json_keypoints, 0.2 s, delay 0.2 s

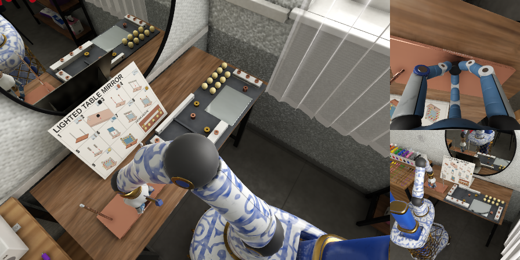R 460 30 44, 1 -1 -100, 46 89 0, 18, tips 0 -15 145, 14 9 146, -16 10 146. Base. Camera 198 124 905, 20 -47 -86, -92 -40 0
{"arm": {"points": [458.8, 30.5, 163.8, 451.3, 12.9, 43.9, 468.6, 46.2, 43.7], "thumb": [0.0, -15.5, 145.2], "index": [13.5, 8.6, 145.8], "middle": [-16.2, 9.7, 145.9]}, "base": [0.0, 0.0, 0.000]}

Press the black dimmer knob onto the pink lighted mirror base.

{"arm": {"points": [459.5, 27.5, 161.1, 461.5, 3.0, 40.9, 459.8, 53.6, 41.2], "thumb": [0.0, 14.8, 124.8], "index": [-25.1, -11.8, 108.9], "middle": [23.0, -14.2, 107.9]}}
